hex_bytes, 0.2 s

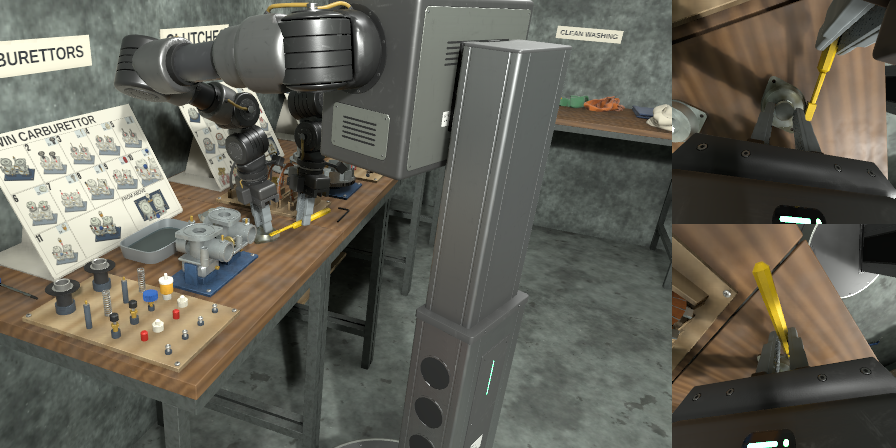R -47 538 1263, -8 99 -7, 64 -1 -77, 13. L -141 543 1229, 17 98 14, 63 1 -77, 27. Base. Camera 1428, 3 40 92, 100 -6 0

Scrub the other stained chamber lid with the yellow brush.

7CA7FE815800800800FFF800800800800800800FF6800800800
